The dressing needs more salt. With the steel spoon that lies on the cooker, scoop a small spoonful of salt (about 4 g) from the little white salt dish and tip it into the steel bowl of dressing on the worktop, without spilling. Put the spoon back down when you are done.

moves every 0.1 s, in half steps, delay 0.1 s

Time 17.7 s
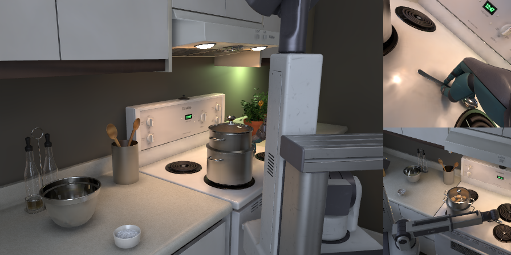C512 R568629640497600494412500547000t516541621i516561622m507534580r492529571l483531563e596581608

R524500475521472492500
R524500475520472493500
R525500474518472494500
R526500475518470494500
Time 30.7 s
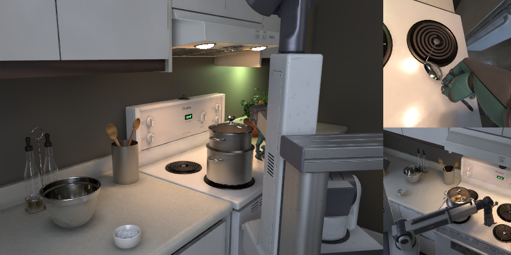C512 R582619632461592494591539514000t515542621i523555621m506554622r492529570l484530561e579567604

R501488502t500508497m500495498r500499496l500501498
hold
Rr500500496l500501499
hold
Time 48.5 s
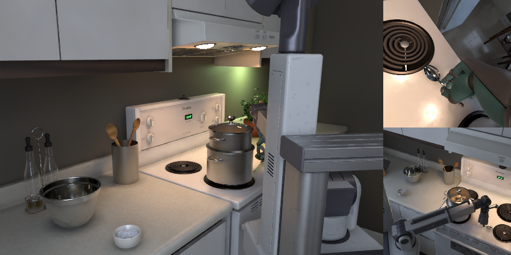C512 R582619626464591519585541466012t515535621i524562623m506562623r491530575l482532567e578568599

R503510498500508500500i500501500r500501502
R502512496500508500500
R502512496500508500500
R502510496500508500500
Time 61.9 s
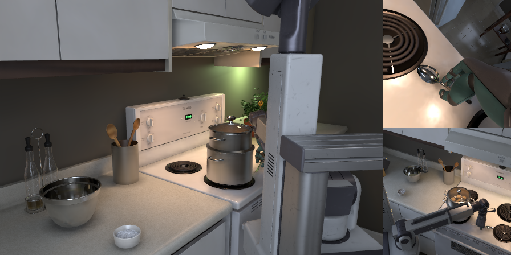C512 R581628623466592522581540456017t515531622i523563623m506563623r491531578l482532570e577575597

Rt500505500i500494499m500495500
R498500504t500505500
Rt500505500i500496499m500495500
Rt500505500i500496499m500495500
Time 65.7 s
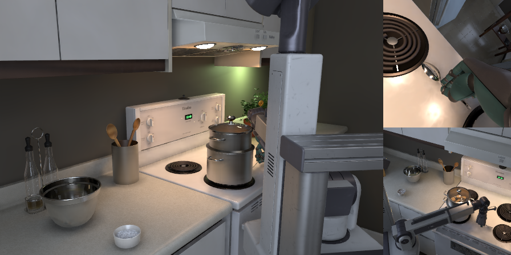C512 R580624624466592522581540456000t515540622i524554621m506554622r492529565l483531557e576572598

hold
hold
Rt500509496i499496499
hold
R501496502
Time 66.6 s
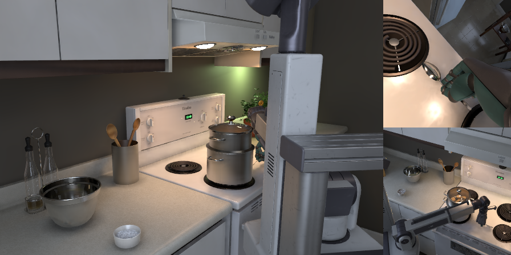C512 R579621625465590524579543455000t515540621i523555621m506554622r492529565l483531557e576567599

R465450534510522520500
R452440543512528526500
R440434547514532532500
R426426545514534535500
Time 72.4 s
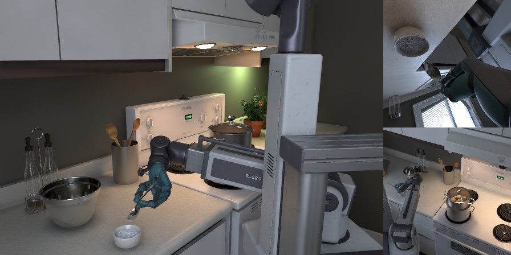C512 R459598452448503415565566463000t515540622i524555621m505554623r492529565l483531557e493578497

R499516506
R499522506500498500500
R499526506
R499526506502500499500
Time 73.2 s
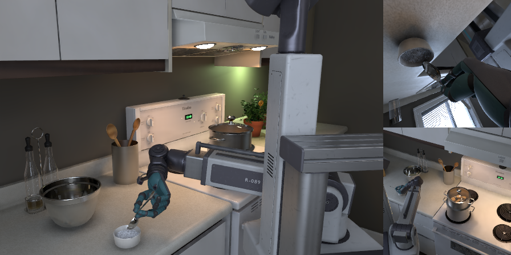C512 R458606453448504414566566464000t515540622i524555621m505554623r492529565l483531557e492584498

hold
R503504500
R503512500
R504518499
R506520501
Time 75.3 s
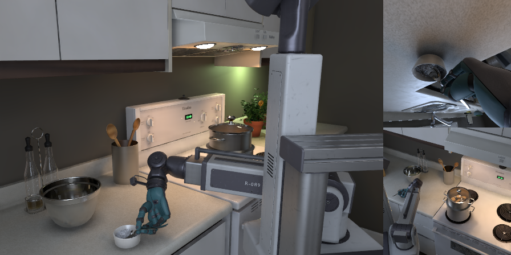C512 R459620456466512407537593498000t515540622i523554621m506553622r492529565l483531557e492588496

R508500504511492522500
R508500504510490520500
R508500507509486518500
R506498508507484520500
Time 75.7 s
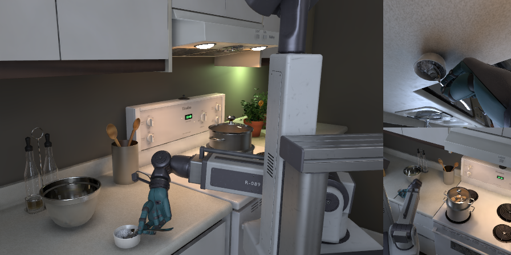C512 R460621457472514405523597507000t515540622i523554621m506553622r492529565l483531557e495587495

R506496511506482518500
R507492510506482518500
R507480510506480521500
R508468511506480521500
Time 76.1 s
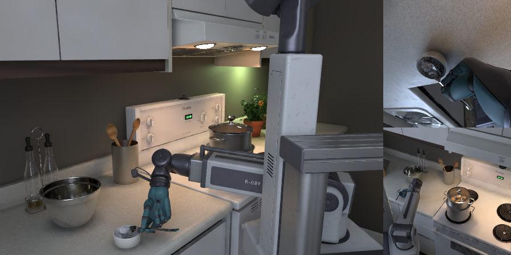C512 R462619458483515403507599514000t515540622i523554621m506553622r492529565l483531557e495585496

R508460514505480524500
R508456514504480525500t501511496m500495498
R507456512503480528500
R507460512503482528500
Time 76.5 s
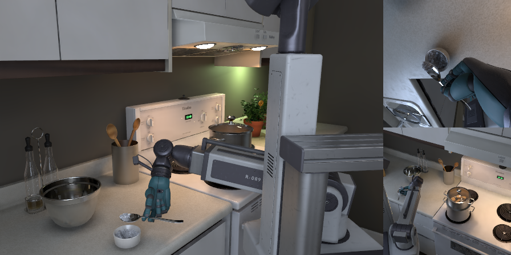C512 R463610461495517402487598517000t515540622i523554621m506553623r492529565l483531557e497579498

R506464511502486526500
R504472509500490523500
R505480506500492517500
R504488505500496510500
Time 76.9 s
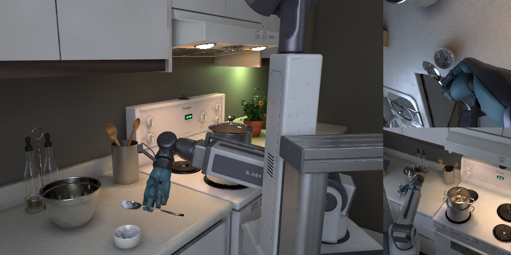C512 R464605462501518402470594517000t515540622i523554621m506553623r492529565l483531557e499575500

R502494503
R502498503498500501500
hold
hold
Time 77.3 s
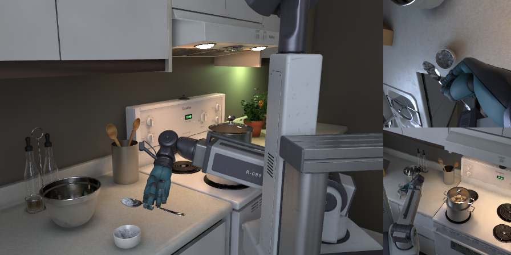C512 R464604463501517402468593516000t515540622i523554621m506553623r492529565l483531557e499575500

R501498502
hold
hold
hold
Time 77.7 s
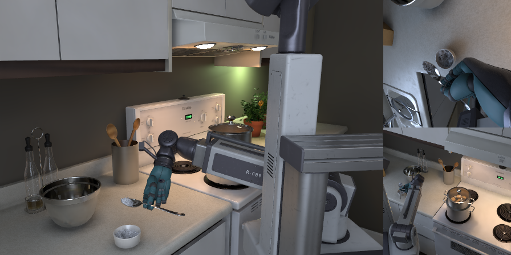C512 R464604462501517402468593516000t515540622i523554621m506553623r492529565l483531557e499575500

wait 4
R502492503500500503500
R500484503
R498472504501502504500
R494460505499506506500
R482452509500512507500
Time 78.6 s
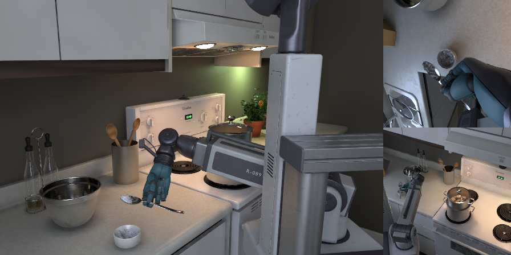C512 R464600463499518402466593517000t515540622i523554621m506553623r492529565l483531557e500571500

R468450511499518506500
R452450516499524506500
R438458521500530503500
R428470527500534500500
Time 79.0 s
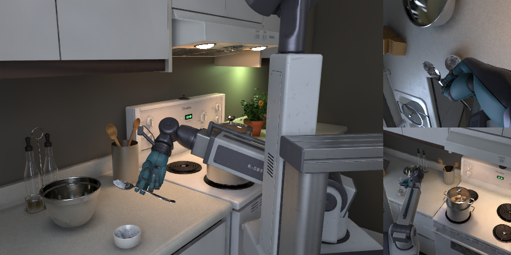C512 R455590465485518403466591522000t515540622i523554621m506553623r492529565l483531557e497563500

R423482530500532500500t500511495
R420490533498528501500
R421496534499526498500
R426500535498522497500
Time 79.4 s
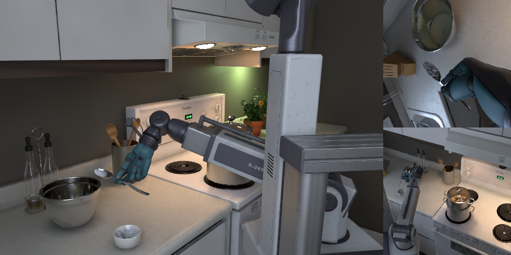C512 R437587471464518408471591529000t515540622i523554621m506553623r492529565l483531557e487560501

R430502537498518497500
R436504538498514497500
R441504534498512497500
R448504531
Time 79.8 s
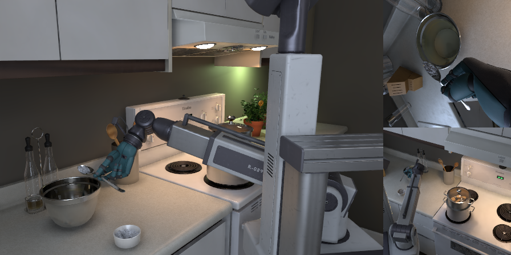C512 R422587478455517413478593530000t515540622i523554621m506553623r492529565l483531557e476560506

R456504531498506497500
R470508523496506491500
R483510510491506484500
R494510502485508476500
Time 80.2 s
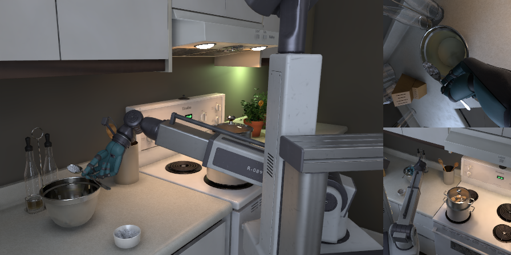C512 R413589483452518414484594529000t515540622i523554621m506553623r492529565l483531557e467561509

R500510497481510472500
R502508496480510470500
R500504497477510470500
R498502501477510470500
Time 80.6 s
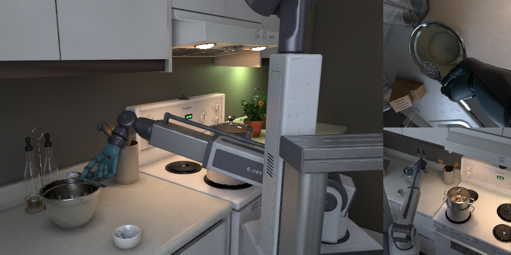C512 R412591482449516416505599516000t515540622i523554621m506553623r492529565l483531557e462561511

R497500502477510472500
R494496502477510472500
R494494502476510471500
R494494505474510472500
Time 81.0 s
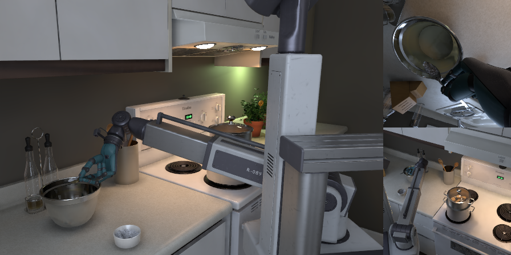C512 R411591482445513417527596498000t515540622i523554621m506553623r492529565l483531557e456562515

R492494506474510475500
R489492508474512475500
R488492511474512475500
R490490513474510475500
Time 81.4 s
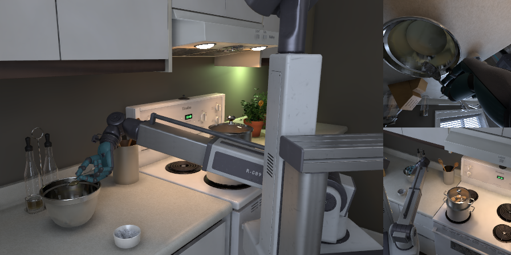C512 R409590483441509420544587477000t515540622i523554621m506553623r492529565l483531557e451564520

R488488514472508476500
R486486515470506477500
R484486519470502477500
R487484522470500477500
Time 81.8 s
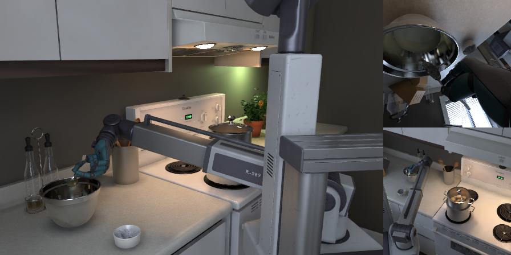C512 R405587486438504422557571458000t515540622i523554621m506553623r492529565l483531557e445567527

R485484524470498477500
R487486520474498479500
R489488516480500483500
R496492511487500490500
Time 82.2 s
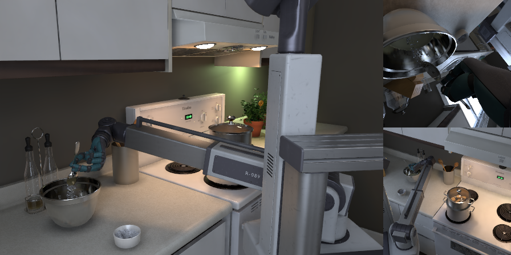C512 R402584490438500421568551447000t515540622i523554621m506553623r492529565l483531557e438570534

R499494508491500494500
hold
R501498504
Rt502513495i499495498m500494497
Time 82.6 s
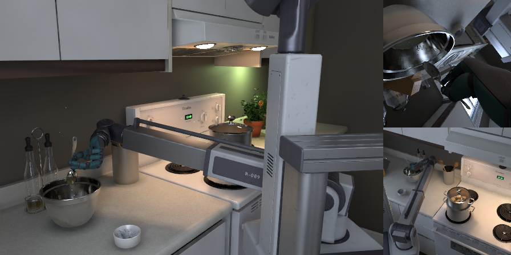C512 R401583491438498421570545444000t515540622i523554621m506553623r492529565l483531557e437571535

hold
hold
hold
hold
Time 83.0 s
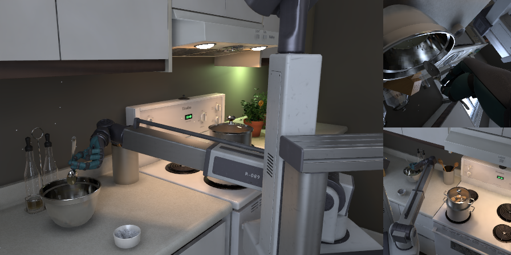C512 R401583491438498421569545444000t516541622i524554621m507553623r492529565l483531557e437571535

hold
hold
hold
hold
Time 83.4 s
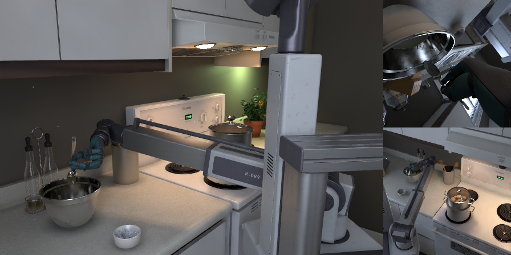C512 R401583491438498421569545444000t516541622i524555621m507553623r492529565l483531557e437571535

hold
hold
hold
hold
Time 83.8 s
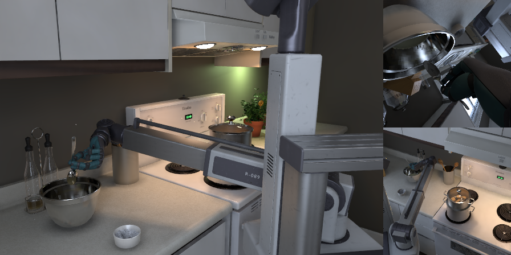C512 R401583491438498421569545444000t516541622i524555621m507553623r492529565l483531557e437571535

hold
hold
hold
hold
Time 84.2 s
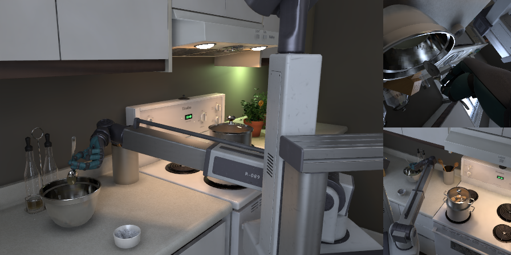C512 R401583491438498421569545444000t516541622i524555621m507553623r492529565l483531557e437571535

hold
hold
hold
hold
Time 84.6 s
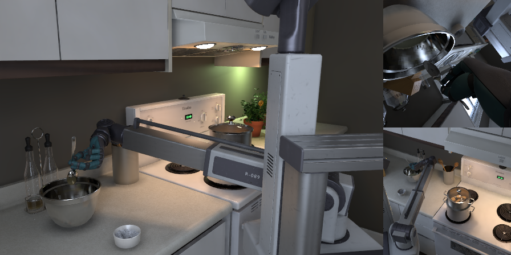C512 R401583491438498421569545444000t516541622i524555621m507553623r492529565l483531557e437571535

hold
R504490502
R510480503500502500500
R524466505504508502500
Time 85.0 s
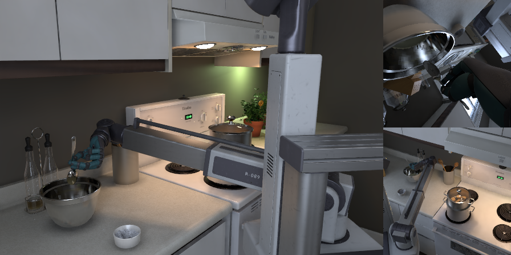C512 R402582491438498421569545444000t516541622i524555621m507553623r492529565l483531557e438570535

R539458509508516504500
R557462520515526506500
R568470534522536509500
R582476556526542511500
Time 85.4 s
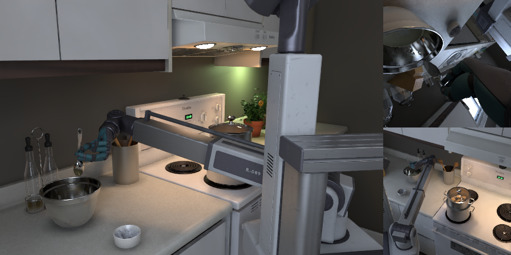C512 R410575494427502431559552439000t516541622i524555621m507553623r492529565l483531557e457560533

R589480576528546511500
R588482591530544510500
R587482603529538508500
R581482609526534505500
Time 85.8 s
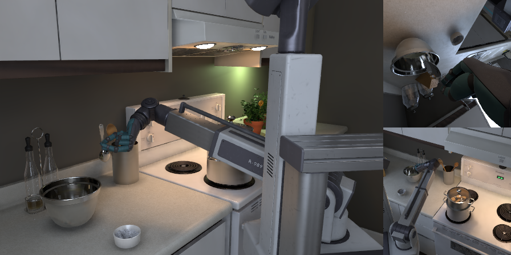C512 R427571511409507459534570437000t516541622i524555621m507553623r492529565l483531557e488552536

R577484610524530502500
R576482613523526500500
R574482612524524499500
R575482614525524496500
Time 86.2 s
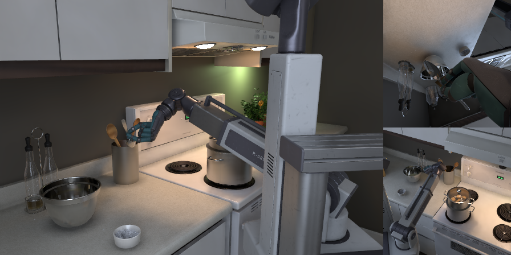C512 R443568535403510480520581445000t516541622i524555621m507553623r492529565l483531557e507546544

R572484613525522496500
R572484616525520496500
R572484616525520494500
R572484616527518492500
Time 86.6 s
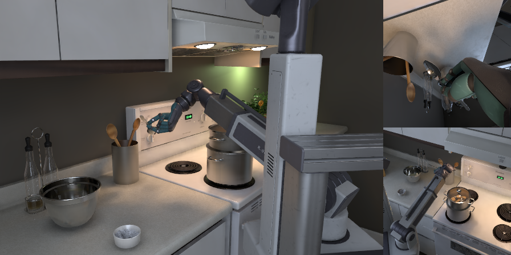C512 R458565559401515497514589458000t516541622i524555621m507553623r492529565l483531557e520540553

R570484617530518493500
R570484617531516492500
R573484618530514490500
R576486615530510487500
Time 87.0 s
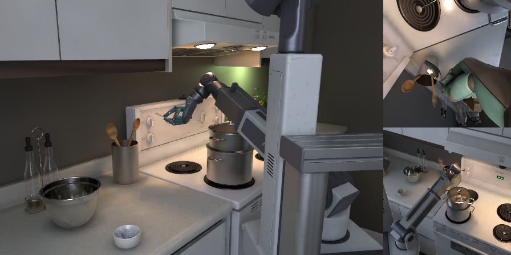C512 R473562583403519512516596476000t516541622i524555621m507553622r492529565l483531557e531535564

R578490614531508484500
R581494612531504484500
R584496609530502483500
R590502607530498480500
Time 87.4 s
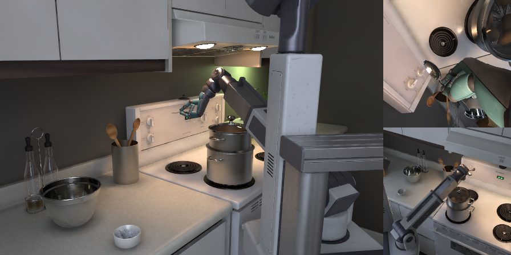C512 R490560607405525521525597497000t516541622i524555621m507553622r492529565l483531557e541532576

R594508602529494478500
R599516596528488477500
R603522591526484475500
R606532585524478472500
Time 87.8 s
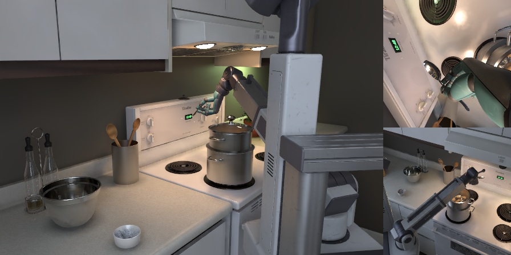C512 R510562627409535521539590518000t516541622i524555621m507553622r492529565l483531557e554532589

R607542577523474470500
R606554568519468468500
R607564560516464465500
R601574549512458463500
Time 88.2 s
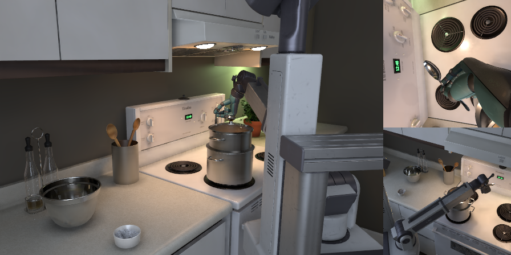C512 R533572642415551509550576541000t516541622i524555621m507553622r492529565l483531557e568537602

R599582539510454463500
R589588526506450461500
R582592516502448459500
R570592507497448460500
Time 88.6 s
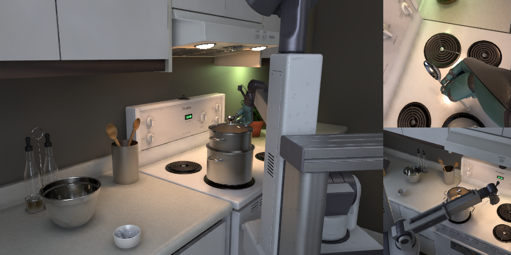C512 R553590648432572486550559563000t516541622i524555621m507553622r492529565l483531557e578548612

R561592502494450462500
R552588496492454469500
R542582493491458474500
R531572494492468479500
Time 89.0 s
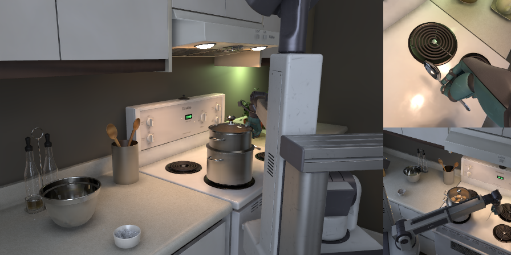C512 R567610647461584463538551577000t516541622i524555621m507553622r492529565l483531557e581561619

R519562496495478484500
R512552496497486490500
R508540497499492496500
R504532499
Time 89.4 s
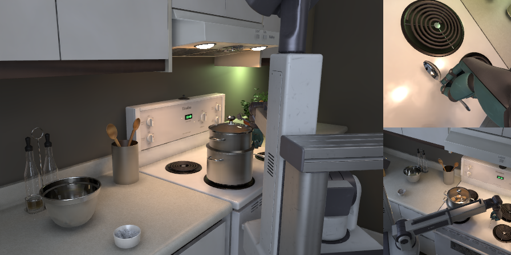C512 R571622645476586455531551580000t516541622i524555621m507553622r492529565l483531557e580570620

R503526500
R500518500
R500510500
R500506500
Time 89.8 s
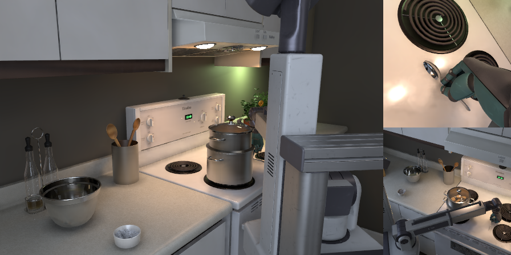C512 R571627645477586455531551581000t516541622i524555621m507553622r492529565l483531557e580574620

R501502502
hold
hold
R500500500t500509496i499496499m499496498
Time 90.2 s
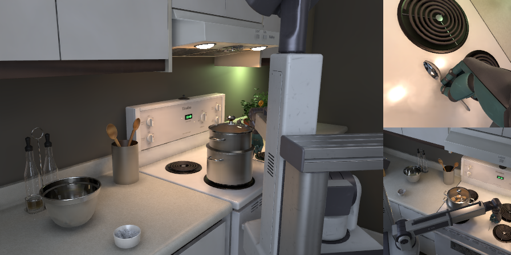C512 R571628645477586455531550581000t516541622i524555621m506553622r492529565l483531557e580574620

R500496500t500503499i500499500m500499500r500500499
R501490502t500499500i500501500m500501500r500501500
R501482502t500502500i500498500m500498500r499500500
R503470500t500502500m500498500r500500499
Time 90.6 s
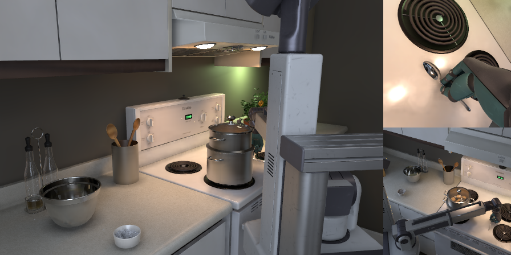C512 R571626645477586455531551581001t516539622i524556622m506554623r492529565l483531557e580572620

R502460499r500500499
R505448496t500501499i500500499m500500499
R506436495t500503499i500499500m500498499
R511426492t500499499i500503500m500501498
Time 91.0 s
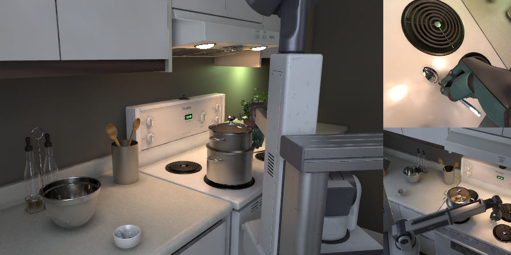C512 R572617645477586455531550581000t516540622i524554621m507554623r492529565l483531557e580563619

R513424488t500499500i500503501m500502500r500500503l499501504
R514432485t499495500i500509501m500506500r499499506l499500505
R513444488t499498500i500507501m500503501r499502509l499501509
R511462492t500495500i500509501m500505501r499502507l500500505
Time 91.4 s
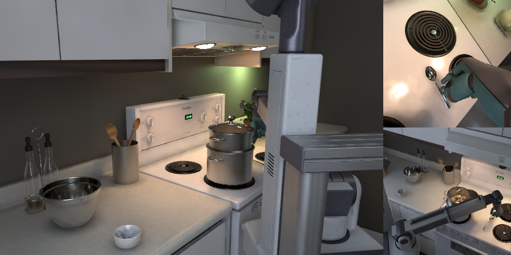C512 R574602642476586455531550581006t515538622i524560622m507557622r492528570l482531561e583551617

R508478494t500493500i500509500m500507500r500502505l500502505
R505492496t500490500i500511500m500510500r500501504l500501506
Rt500489500i500511500m500511500
R501500502t500489500i500512500m500511500
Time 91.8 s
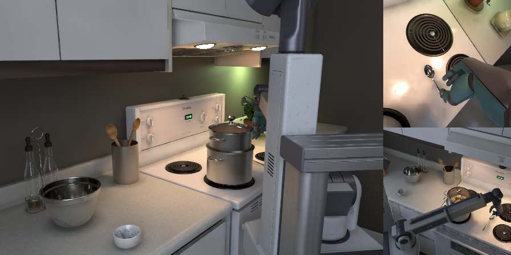C512 R575598641476586455531550581025t515529622i524572623m507566623r492531577l482532569e583548616

Rt500489500i500511500m500511500
Rt500489500i500511500m500511500
Rt500489500i500510499m500510500
hold
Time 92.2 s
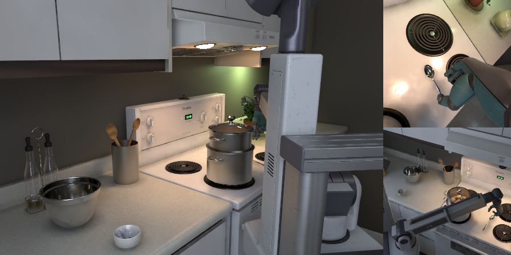C512 R575598641476586455531551581053t515516622i524587623m507580623r492531578l482532570e583548616

R502502499i500502500
Ri500499501
Ri500497501
hold
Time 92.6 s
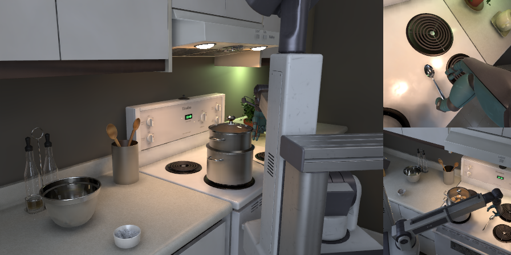C512 R575598640476586455531551581062t515510622i524590623m507585623r492531578l482532570e584548616

Ri500497500
hold
Ri500497500
hold
